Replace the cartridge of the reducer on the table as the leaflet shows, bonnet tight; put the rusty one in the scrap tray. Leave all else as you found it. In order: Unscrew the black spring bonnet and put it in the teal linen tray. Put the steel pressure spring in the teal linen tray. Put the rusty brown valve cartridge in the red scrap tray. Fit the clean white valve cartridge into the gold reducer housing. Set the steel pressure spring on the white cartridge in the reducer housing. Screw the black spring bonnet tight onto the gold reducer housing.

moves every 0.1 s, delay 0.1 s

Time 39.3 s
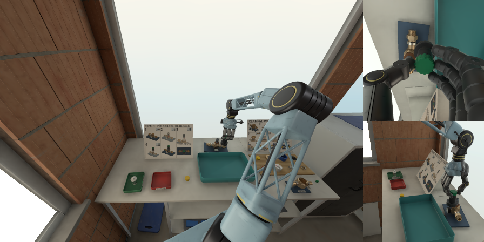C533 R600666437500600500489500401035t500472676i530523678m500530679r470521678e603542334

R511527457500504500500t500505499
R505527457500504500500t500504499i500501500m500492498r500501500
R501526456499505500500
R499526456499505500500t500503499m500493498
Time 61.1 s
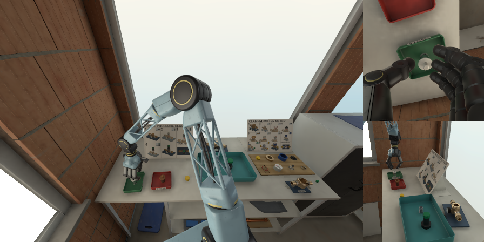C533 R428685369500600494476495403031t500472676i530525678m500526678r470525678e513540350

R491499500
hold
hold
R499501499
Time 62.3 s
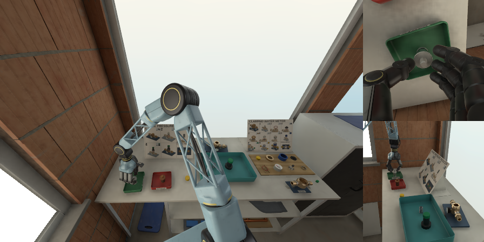C533 R422695369499600495477495403031t500472676i530525678m500526678r470525678e505546354

Rt500504500i500495500m500495500r500494500
Rm500495500
Rt500504500i500495500m500495500r500494500
Rt500504500i500495500m500495500r500494500
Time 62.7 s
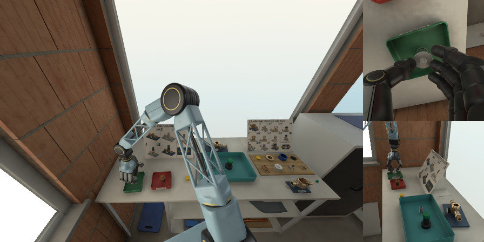C533 R423695369499600495477495403022t500475675i530521678m500521678r470520678e505546354

Rt500504500i500495500m500495500r500494500
Rt500504501i500495500m500495500r500494500
Rt500504501i500495500m500495500r500494500
Rt500504500i500495500m500495500r500494500
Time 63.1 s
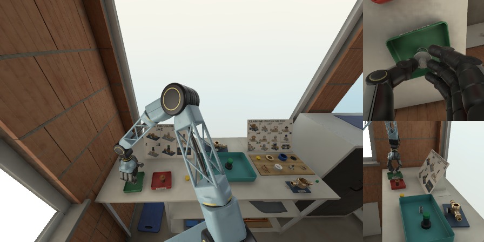C533 R423695369499600495477495403013t500479676i530515678m500516678r470513679e505546354

Rt500500499i500495500m500499500r500494500
Rt500500499i500495500m500500499
Ri500495500
Rt500503499i500500499m500497499r500499499
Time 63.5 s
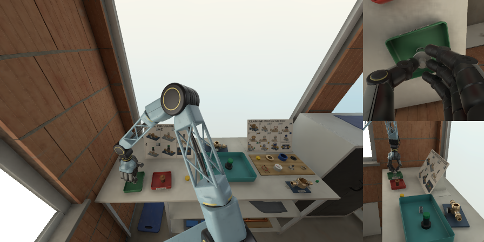C533 R423695369499600495477495403013t500479676i530509678m500516678r470507679e505546354

R500500500t500505499i500500499m500495499r500498499
Rt500506499r500498499
hold
Rm500495499
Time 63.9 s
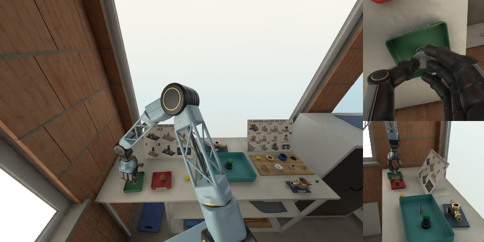C533 R423695369499600495477495403011t500481676i530509677m500516679r470506678e505546354

Ri500499500m500494498r500499499
Rm500493498
R500498500r500499500
R500486500
R503473501
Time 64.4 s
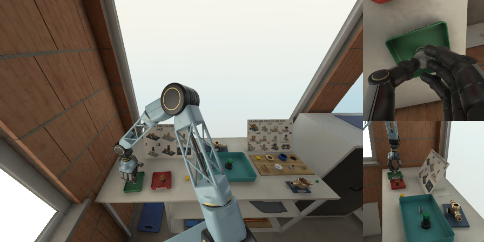C534 R423693369499600495476495403011t500481676i530508677m500515679r470504677e506545353

R517468506
R532472512
R544482518e537484495
R548490519e537488498
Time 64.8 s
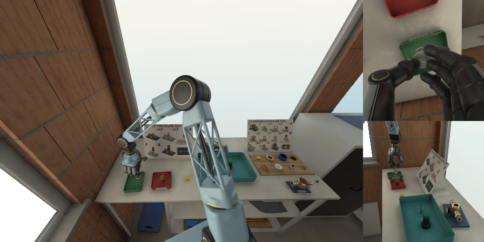C533 R434682374499600495477495403011t500481676i530508677m500515679r470504677e518537349

R550494520e536490497
R550495520
R551494519
R551494520
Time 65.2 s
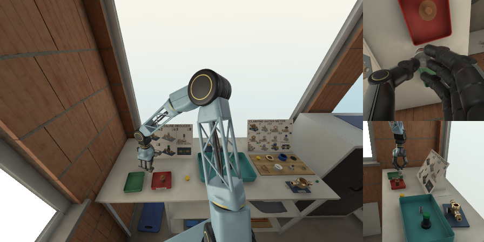C533 R456679382499600495477495403011t500481676i530508677m500515679r470504677e534533347

R551494520
R550494520
R550494519
R550494519
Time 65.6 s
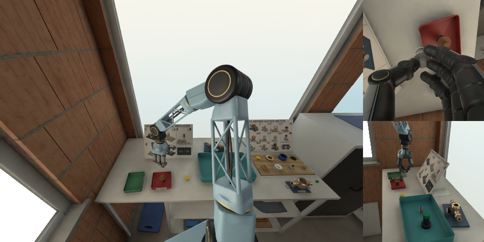C533 R477677391499600495477495403011t500481676i530508677m500515679r470504677e547530343

R551494520
R551494520
R550494520
R550494521
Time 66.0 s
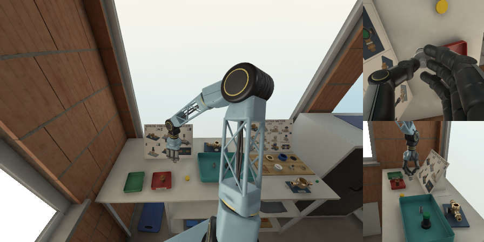C533 R499674399499600495477494403011t500481676i530508677m500515679r470504677e559529340

R550494521
R550494521
R549494521
R549494523
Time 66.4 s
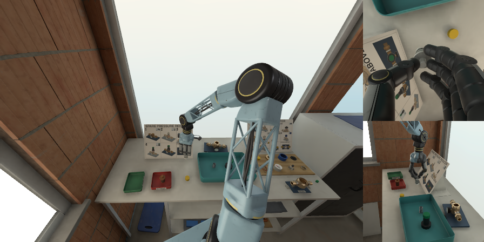C533 R523671410499600495477494403011t500481676i530508677m500515679r470504677e569529337

R549494523
R548494524
R547494525
R547494527
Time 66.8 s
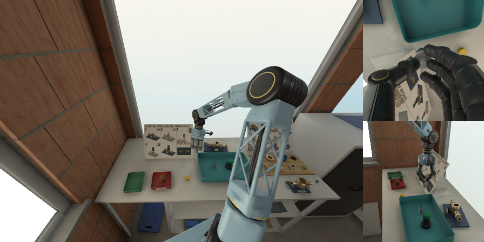C533 R541669419499600494477494403011t500481676i530508677m500515679r470504677e579532337

R546494528
R545494529e523514506
R544494530e522516508
R544494531e519516510
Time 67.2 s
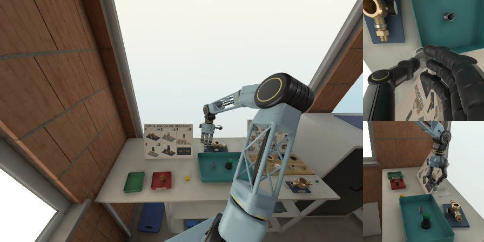C533 R560667432499600494476494403011t500481676i530508677m500515679r470504677e588538340

R542494533
R541495534501500500500
R542497535
R540500533
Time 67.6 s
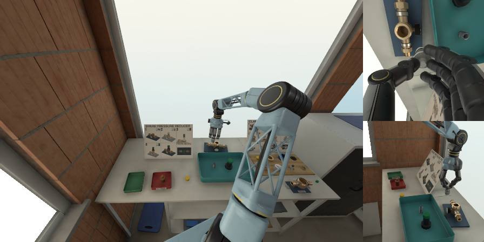C533 R578665447498600494476494403011t500481676i530508677m500515679r470504677e595547346

R529511524
R517520514
R507516506
hold
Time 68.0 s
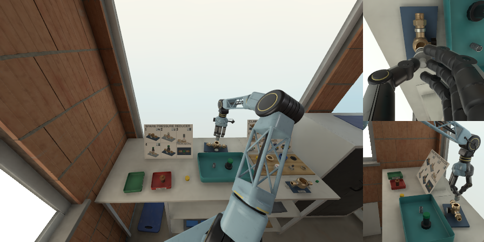C534 R587671454498600494476494403011t500481676i530508677m500515679r470504677e599555352

hold
hold
R500508500499500500500
R501515500498500501500
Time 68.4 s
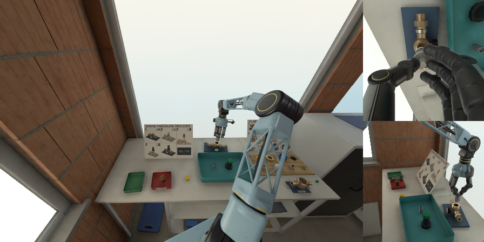C533 R587672454499600495476494403011t500481676i530508677m500515679r470504677e599555353

R500517500498500501500
R500513500
R499513499
R500517500
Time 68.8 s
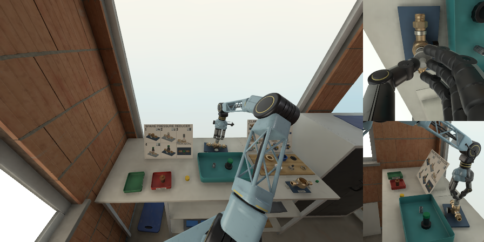C533 R588678454498600493476492403011t500481676i530508677m500515679r470504677e600559355

R500520500
R500520500
R500516500
R500512500
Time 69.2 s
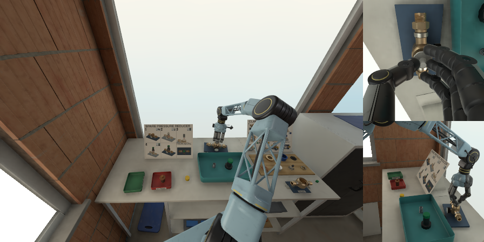C533 R588687454498600492477492403011t500481676i530508677m500515679r470504677e601562358

hold
R500501500
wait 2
Rt500503499m500495498
R500500499499500500500t500501500m500498500
R500499499t500499500m500501500
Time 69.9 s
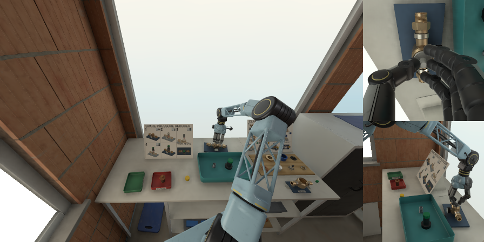C533 R587688454498600493477492403011t500482676i530508677m500516679r470504677e601563358

R500499500i500501500r500501500
Rt500499500i500502500m500501500r500502500
Rt500499500
Rt500497500i500504500m500503500r500504500
Rt500494499i500509500m500506499r500509500
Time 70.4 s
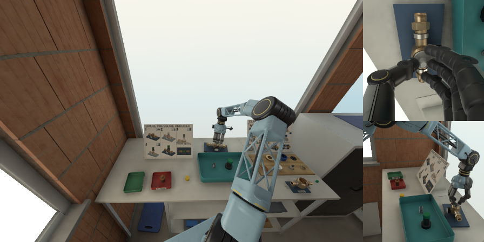C533 R588688454498600492477492403015t500480676i530511677m500518679r470506677e601563358

Rt500494500i500509501m500504499r500512501
R500491500t500498500i500505501m500499499
R500479499t500497500i500505501m500501500r500509501
R497471491t500494500i500507500m500504500r500509500
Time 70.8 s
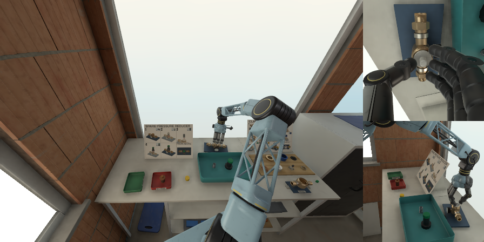C534 R587683454498600492477492403022t500475676i530519678m500521678r470518678e600561357

R493472479t500491500i500510500m500508500r500511500
R489485467t500491500i500510500m500508500r500510500
R487503459501500500500t500495500
R486515456t500499500r500503500
